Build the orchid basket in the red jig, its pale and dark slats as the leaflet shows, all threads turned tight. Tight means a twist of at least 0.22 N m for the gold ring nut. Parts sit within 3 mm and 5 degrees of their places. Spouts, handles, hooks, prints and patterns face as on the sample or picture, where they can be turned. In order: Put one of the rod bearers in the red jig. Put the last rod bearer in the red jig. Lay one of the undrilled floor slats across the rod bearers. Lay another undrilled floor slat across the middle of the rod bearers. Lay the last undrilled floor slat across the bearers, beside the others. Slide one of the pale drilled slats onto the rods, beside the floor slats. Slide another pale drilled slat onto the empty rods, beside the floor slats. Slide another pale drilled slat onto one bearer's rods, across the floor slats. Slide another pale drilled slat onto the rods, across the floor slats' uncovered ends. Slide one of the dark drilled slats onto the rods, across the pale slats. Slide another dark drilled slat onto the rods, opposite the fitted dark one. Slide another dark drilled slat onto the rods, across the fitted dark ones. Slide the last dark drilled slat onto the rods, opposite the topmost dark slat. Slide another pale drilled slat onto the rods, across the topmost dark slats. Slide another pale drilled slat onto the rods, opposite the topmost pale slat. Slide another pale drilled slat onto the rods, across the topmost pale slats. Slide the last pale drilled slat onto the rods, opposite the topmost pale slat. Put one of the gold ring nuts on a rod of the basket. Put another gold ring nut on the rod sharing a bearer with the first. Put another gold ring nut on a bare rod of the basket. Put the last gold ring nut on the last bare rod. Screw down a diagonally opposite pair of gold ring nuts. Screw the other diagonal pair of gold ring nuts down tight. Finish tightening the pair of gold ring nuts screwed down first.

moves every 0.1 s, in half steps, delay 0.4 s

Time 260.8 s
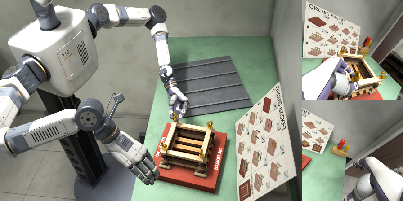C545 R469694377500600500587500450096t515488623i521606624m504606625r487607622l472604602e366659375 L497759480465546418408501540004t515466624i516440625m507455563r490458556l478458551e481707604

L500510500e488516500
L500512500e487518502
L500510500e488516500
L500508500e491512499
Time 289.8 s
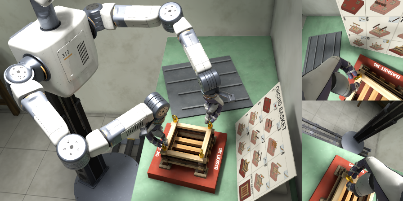C545 R483753441546588489419547535015t515532624i524562625m506563625r490541559l478541553e416699397 L532753467466588468446453430017t516470625i524438625m506439624r490459559l478460554e503670536

R512500495500376500500r500499505l501499504 L492502493499376502500l500500502
R513500498500376500500i500501500r500500502 L493500492500376500500r500500502
R512500500500376500500r500500502 L494500487502376501500
R511500504500376500500l500500501 L496500486500378500500l500499501e497496485
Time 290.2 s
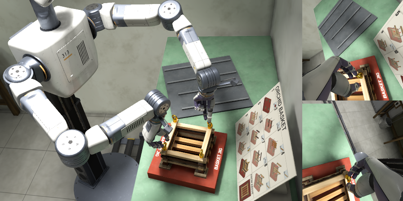C545 R484750440539588526419547464016t515531624i524562625m506563625r490541562l478540556e417692396 L531750466501588453514453413019t515470625i524437625m506437625r490459563l479462557e502667536

R510500506500376500500 L500500488500376500500r500501501
R511500509498376499500 L503500490500376500500
R508502509498378499500 L505504491500378500500
R506518510500386500500 L508518491500388500500
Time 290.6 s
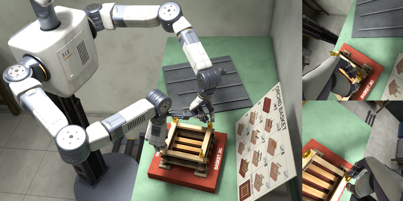C545 R485750441507588547472547416018t515530624i524563625m506564625r490540565l479539559e419688396 L531750465535588469574454452019t515470625i524437625m506437625r490459565l479462559e502668534

R504532509500406500500 L507532492498406499500
R500540504500448500500 L502540497
R500534500500488500500 L500532500500488500500
R498520499500506500500 L499520502500506500500
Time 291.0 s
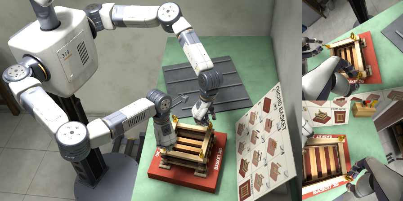C545 R485750442471588537543546422018t515530624i524563625m506564625r490540566l479539559e420684396 L532750464547588504586453521019t515470625i524437625m506437625r490460566l478461559e502667532

R500508500
hold
L500500500500502500500
hold
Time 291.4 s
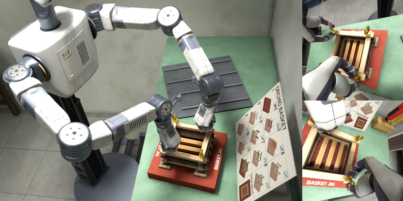C545 R485757442461588527564547439018t515530624i524563625m506564625r490540566l479539559e421686397 L533757464543588518576453546019t515470625i524437625m506437625r490460566l478461559e501670531

hold
R498500496500544500500t500503499m500499499 L498498503500542500500t500496499i500501500m500501500
R495500493500588500500t501515496i499494499m500493498r500500498l500500499 L494498506500586500500t500491498i500504499m500504499r500500499l501500499
R493500489500612500500t500505499i499499500m500498500r499500500l501500500 L494500510500612500500t500491498r500500497l501500497
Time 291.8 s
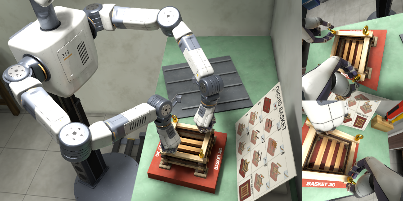C545 R485757442462588527563546438018t515530624i524563625m506564625r490540566l479539559e421687397 L533757464544588517576453544019t515470625i524437625m506437625r490460566l478461559e501671531

R492500491500616500500t502516495i499493498m499493498r500500498l500500498 L494500510500616500500t500492498i499504499m500504499
R492500491500616500500t503525489i498490496m499488494r500500497l501500497 L497502510500616500500t501491498i499505499m500503499r500500497e501498505
R491500492500616500500t503523490m499490495 L498502511500616500500t502491497r500500497l500500498
R490500494500616500500t501520492m500490496r500500497l501501498 L501502510500616500500t502489497i499507498m500503499l500500498
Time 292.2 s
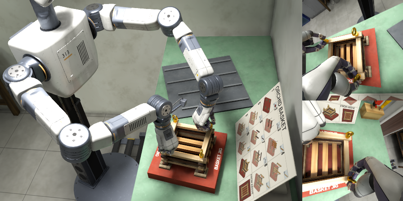C545 R485757442470588536544547423013t515534623i524562625m506562624r490540566l478539559e420688397 L532757464547588505585453524015t515468624i524438625m506438625r490460566l479461559e501672531

R489500498500616500500t501517493i499491497m500495498r500500497l501501498 L504502509502616501500t502491497i499506498r500500497l500499498
R488500500501616498500t500512495i500493498m500499500l500500498 L507502508500618500500t501494499i499504499m500501500r500500497l501499498
R489502503503616499500t501510496i500495499m500504502r500501497l500500498 L509502508500616500500t501497499m500498500l500499498
R489502503503616499500t502505498i500498500m500506503l500500498 L510502506500614500500t501498500i500502500m500497501r500499499
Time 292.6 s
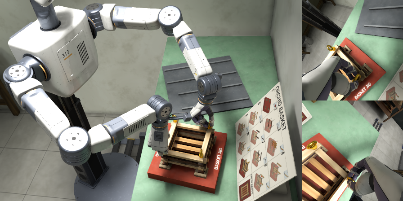C545 R485757441509588546470546416003t516539622i522558624m506556622r490540562l479539556e419691397 L531757465534588467573453450008t515464624i524439625m506443624r490460561l479461556e502672533

R490502506502616501500t502502500i499500500m500506503r500501497l500501498 L511502504500616500500t501499500r499498500
R492502509500616500500t502499500m500507503r500501498 L511500502500616500500i500501500m500498501r499499502l500500502e501492503
R495502513500616500500t502498501i500501500m501507504r500501499l500501499 L512502500500618500500e499490502
R498504515501616498500t502500500i501499500m501505503r500501501l500500501 L511502497500618500500t499498500r500500503l501501503
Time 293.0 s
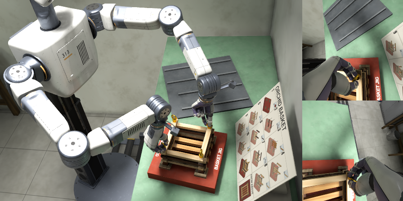C545 R484757441539588527421547461001t513540622i523558624m506554622r490540559l479540554e417696397 L531757466501588453517453413009t515465624i523440625m506443624r490460558l479460553e502672534

R500504516503616499500t501502500i500497500r500500502 L511502497500616500500i500500499r500500503
R504506516503616499500t501504499i500499500m500501501 L510502494500616500500t499499499l501501502
R504504516501604498500m500502502 L508500493500602500500t499499499i501500500l500500501
R504498509501534498500t500501499i500502500m500504502r500500501l501500501 L504496498498534499500t500499500i500500501r500500499l500500499
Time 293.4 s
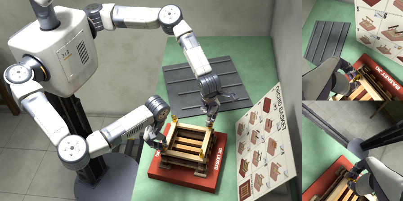C545 R482757440546588492416547527005t515537623i523559624m506556622r490542557l478541552e416701398 L532757467468588466451454426011t516466625i523440625m506441625r490459560l478460555e502671535

R501492503501456498500t500497501i500504501m500507503r500498503l501499504 L497490505498456499500t500501500m500499500
R500480496500400500500t500494501i501505501m500509503r500499507l500499503 L493478508498402499500t500503500i499497500m500496500
R501470491500380500500t500494501m500507502 L492470507500382500500i500498500m500498500
R503466488500376500500l500500502 L489466503500376500500t500503500m500498500r500500502l500500502e499476502
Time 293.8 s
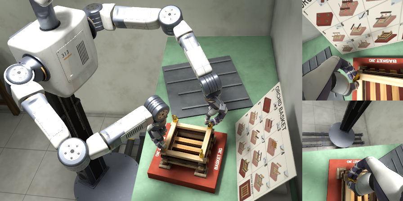C545 R482757441530588463455547576004t515537623i523558624m506554622r490541559l478541553e414705399 L533757467453588495415454475012t516467625i524439625m506441625r490459563l479461557e502672535

R505472487500376500500 L486472501500376500500t500501500e499478497
R507482488500376500500 L488482497500376500500m500499501r500501503l501501502
R510494490499376502500l500500502 L489494496499376502500r500500502l500500502
R513500494499376502500 L491500495499376502500r500500502
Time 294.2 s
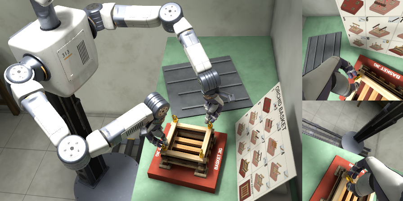C545 R483753441546588488419547535017t515531624i524563625m506563625r490540565l478540556e415701398 L532753467466588468445454430017t516470625i523437626m506438625r490459562l479461555e503670536

R514500496500376500500 L492500493502376501500
R513500498500376500500l501499500 L494500490502376501500t499499500l501500501
R512500500500378500500 L494500487500378500500e497498489
R511500504500376500500 L497500489498376499500e499494495
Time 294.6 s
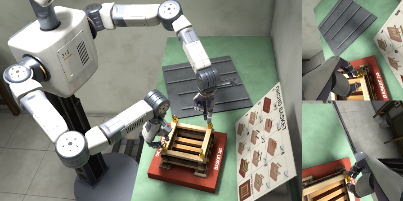C545 R484750440540588526419547464018t515530624i524563625m506564625r490540566l478540559e417694396 L531750466501588453514453413018t516470625i524437626m506437626r490459565l478461558e502667536

R510498506500376500500 L502500489500378500500e498496492
R508500509500376500500 L503500490500378500500e498498492
R508502509498378499500 L506504490500378500500e496494491
R506518510498388499500 L505518491500386500500
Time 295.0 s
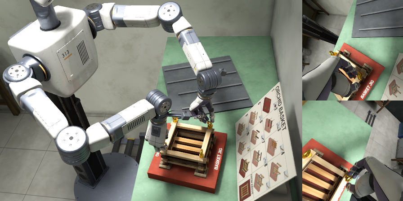C545 R485750441512588546464547419018t515530624i524563625m506564625r490540566l479539559e419689396 L531750465531588465569454444018t515470625i524437626m506437626r490459566l479461559e502668534

R504532509500404500500 L506532494500406500500
R501540505 L504538498500448500500
R500534500500488500500 L501534498498488499500
R498520499 L498520499498506499500
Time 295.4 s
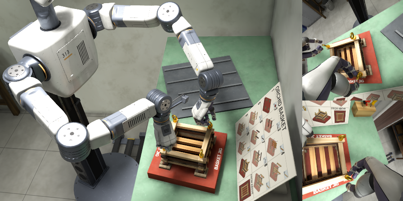C545 R485750442471588537542546422018t515530624i524563625m506564625r490540566l479539559e420685396 L532750464547588504586453521017t515469625i524437626m506437626r490459566l479461560e501667532

hold
L499500502
R500500500
hold
